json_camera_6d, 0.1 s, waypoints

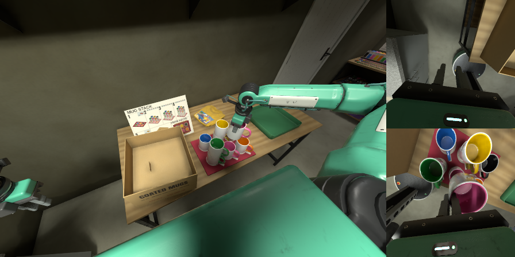R 214 5 655, 0 65 76, 52 -64 56, 6. L -507 252 428, 0 67 74, 92 -29 25, 26. Base. Head -22 48. Camera 798, 0 -67 -74
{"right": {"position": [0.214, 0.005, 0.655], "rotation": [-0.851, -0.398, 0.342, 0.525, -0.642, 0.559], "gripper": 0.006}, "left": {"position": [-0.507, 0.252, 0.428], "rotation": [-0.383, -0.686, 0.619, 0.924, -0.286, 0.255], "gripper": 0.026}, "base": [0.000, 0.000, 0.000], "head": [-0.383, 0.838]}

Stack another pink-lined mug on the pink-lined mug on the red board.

{"right": {"position": [0.214, 0.058, 0.711], "rotation": [-0.855, -0.393, 0.339, 0.519, -0.642, 0.564], "gripper": 0.000}, "left": {"position": [-0.507, 0.252, 0.427], "rotation": [-0.374, -0.690, 0.619, 0.927, -0.279, 0.250], "gripper": 0.026}, "base": [0.000, 0.000, 0.001], "head": [-0.380, 0.838]}
